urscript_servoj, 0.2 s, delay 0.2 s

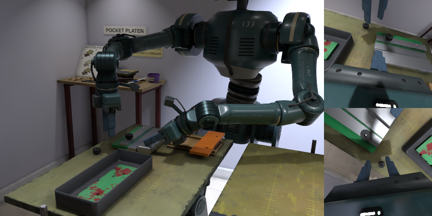R joints 80 29 -85 65 82 -87 67, 577 -202 951, 0 0 -100, 52 86 0, 42. L joints 50 17 -64 77 -94 41 -45, 522 -93 919, 18 -83 -52, -98 -20 -2, 0. Torso joints 447. Base. Camera 1254 423 1271, -81 -52 -26, -54 84 1
servoj([1.4023, 0.5100, -1.4827, 1.1420, 1.4388, -1.5208, 1.1719]) # right
rq_move(158) # right
servoj([0.8648, 0.3015, -1.1235, 1.3516, -1.6364, 0.7185, -0.7785]) # left
rq_move(255) # left
set_torso([0.447])
set_base([0.000, 0.000, 0.0000])

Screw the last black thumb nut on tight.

servoj([1.4226, 0.3823, -1.4951, 0.8308, 1.4564, -1.4990, 0.2212]) # right
servoj([0.8620, 0.2878, -1.1482, 1.3072, -1.6506, 0.7397, -0.7783]) # left
set_torso([0.446])
